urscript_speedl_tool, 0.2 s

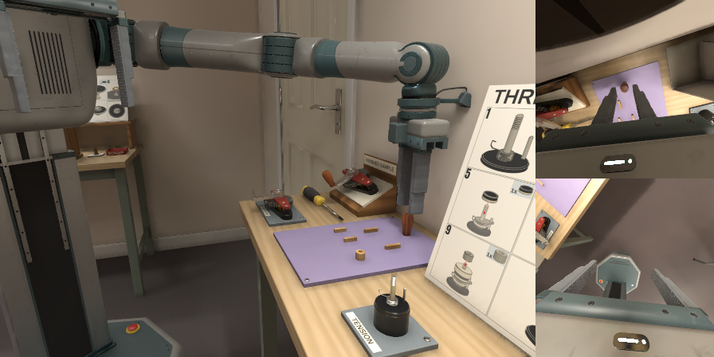R -272 3 477, 0 100 0, -65 0 -76, 128. L 271 221 597, 0 100 1, 7 1 -100, 38. Base. Camera 289, -1 26 97, 100 4 0

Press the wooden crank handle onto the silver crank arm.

speedl(in_tool([0.000, 0.000, 0.000, 0.00, 0.00, 0.00]), a=5) # right
rq_move(0) # right
speedl(in_tool([-0.001, -0.001, -0.003, 0.00, -0.02, -0.01]), a=5) # left
rq_move(180) # left
set_base([0.000, 0.000, 0.00])
